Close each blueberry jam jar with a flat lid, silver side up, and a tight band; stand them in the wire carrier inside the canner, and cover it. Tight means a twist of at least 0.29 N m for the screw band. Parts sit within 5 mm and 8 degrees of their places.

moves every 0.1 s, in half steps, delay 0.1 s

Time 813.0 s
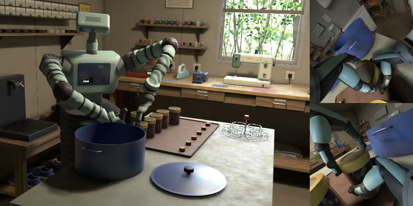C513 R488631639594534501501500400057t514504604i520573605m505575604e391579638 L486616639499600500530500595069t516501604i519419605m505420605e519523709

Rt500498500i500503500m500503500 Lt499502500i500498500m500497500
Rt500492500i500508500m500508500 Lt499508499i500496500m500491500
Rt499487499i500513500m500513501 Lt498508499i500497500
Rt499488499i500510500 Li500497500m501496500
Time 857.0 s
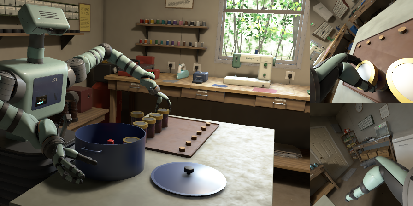C513 R458590446592534483482500402081t513490603i520586605m505588605e361540460 L515613704500600500407500463066t513499606i520421606m505421606e428535712

L497384497
L497370497e473502508
L498368492e487504505
L502380463500502500500
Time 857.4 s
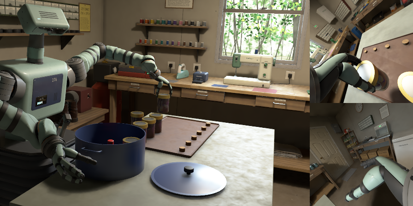C513 R457590446593534483482500402081t513490603i520586605m505588605e361540460 L514588704500600500407500463066t513500606i520421606m505421606e421535714

L507400431500504500500
L511434401
L512466379500504500500
L510484371500506500500
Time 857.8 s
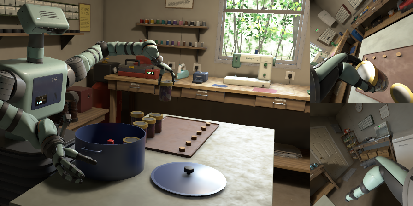C513 R458590446592534483482500402081t513490603i520586605m505588605e361540460 L517571687500600500406500465066t513500606i520421606m505421606e426533712

L510490371500506500500
L509492373500506500500
L507492374500506500500e574484447
L501492373500506498500e571480439
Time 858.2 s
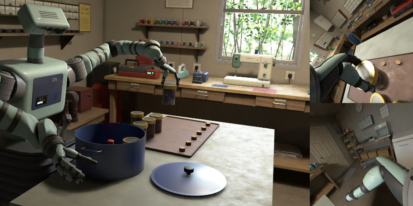C513 R458590446592534483482500402081t513490603i520586605m505588605e361540460 L520570658500600500405500469066t513500606i520421606m505421606e441530705

L492492373500506498500e565480434
L483492375498506500500
L474492375498506500500t500468498
L465492379500506500500
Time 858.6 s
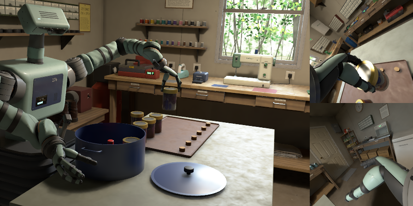C513 R458590446592534483482500402081t513490603i520586605m505588605e361540460 L518570630500600500404500473066t513500606i520421606m505421606e455526691

L453492381500506500500
L444492385498506500500
L437490391498506498500
L428492395
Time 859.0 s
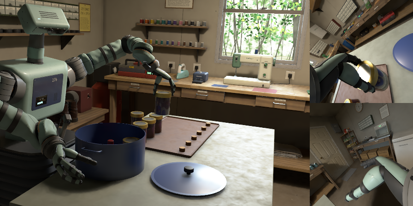C513 R458590446592534483482500402081t513490603i520586605m505588605e361540460 L508569603500600500403500478066t512499606i520422606m505421606e465522673

L422492398500504500500
L423492400498506500500
L423492400498506500500
L421494403500506502500
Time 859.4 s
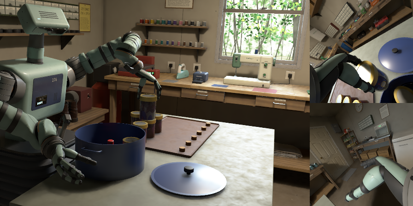C513 R457590446592534483482500402081t513490603i520586605m505588605e361540460 L492569579501600500402501481066t512499606i520422606m505421606e469517653

L422500405500506502500
L427524412498506500500
L439554425
L464588457498502500500e513560436
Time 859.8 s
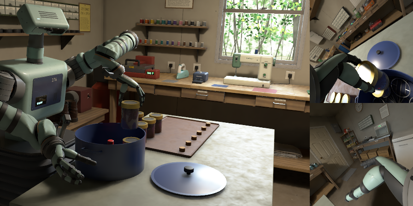C513 R457590446592534483482500402081t513490603i520586605m505588605e361540460 L475574558500600501401500485066t512500606i520422606m505421606e468515629

L486608485e524580462
L496604501e520570477
L499586506
L499556504
